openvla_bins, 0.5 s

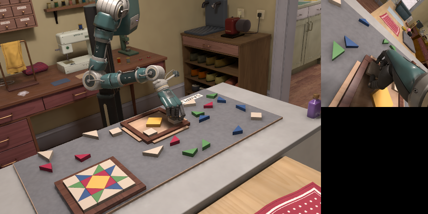R 66 54 1343, 9 90 43, 58 30 -76, 24, tips 16 20 106, 16 74 108, 6 44 66, -10 41 59, -21 41 54. Base. Camera 664, -9 -90 -42

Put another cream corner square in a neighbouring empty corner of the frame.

131 137 132 128 127 127 25 128 128 128 128 128 128 128 128 128 128 128 128 128 128 128 128 128 128
